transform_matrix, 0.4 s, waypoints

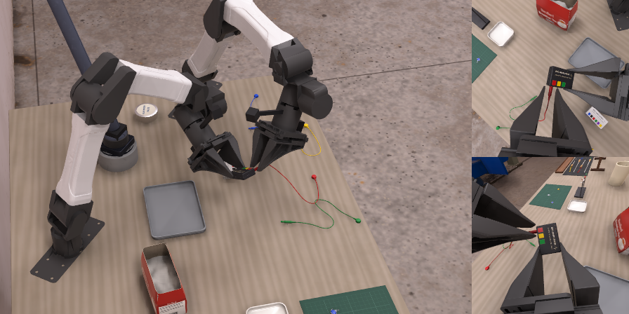R 351 -48 143, 78 -38 -50, -39 -92 8, 34. L 395 -33 164, -8 -53 -84, -92 38 -15, 20. Camera 908 -1196 1311, -33 67 -66, 90 44 0
right matrix: 0.485 -0.393 0.781 0.351 -0.135 -0.916 -0.377 -0.048 0.864 0.078 -0.498 0.143; gripper: 0.034
left matrix: -0.394 -0.915 -0.083 0.395 -0.760 0.375 -0.531 -0.033 0.517 -0.146 -0.843 0.164; gripper: 0.020

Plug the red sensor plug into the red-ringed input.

right matrix: 0.499 -0.380 0.779 0.347 -0.127 -0.921 -0.368 -0.050 0.857 0.084 -0.508 0.141; gripper: 0.024
left matrix: -0.530 -0.847 -0.038 0.396 -0.730 0.479 -0.487 0.007 0.431 -0.231 -0.872 0.198
